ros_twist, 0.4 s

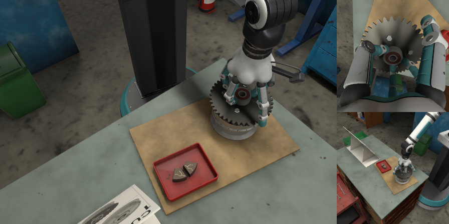R 611 -4 137, 0 -1 -100, -33 -94 1, 40, tips 0 -28 146, 89 -29 145, 16 23 146, -17 23 146, -94 -31 144. Base. Camera 924 -315 674, -52 18 -83, 38 92 -4

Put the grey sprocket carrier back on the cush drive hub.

twist: {linear: {x: 0.001, y: 0.000, z: -0.020}, angular: {x: 0.00, y: 0.00, z: 0.00}}
gripper: {position: 0.025}
thumb: {thumb_x: 0.000, thumb_y: 0.000, thumb_z: 0.000}
index: {index_x: 0.000, index_y: 0.000, index_z: 0.000}
middle: {middle_x: 0.000, middle_y: 0.000, middle_z: 0.000}
ring: {ring_x: 0.000, ring_y: 0.000, ring_z: 0.000}
little: {little_x: 0.000, little_y: 0.000, little_z: 0.000}
cmd_vel: {linear: {x: 0.000, y: 0.000}, angular: {z: 0.000}}
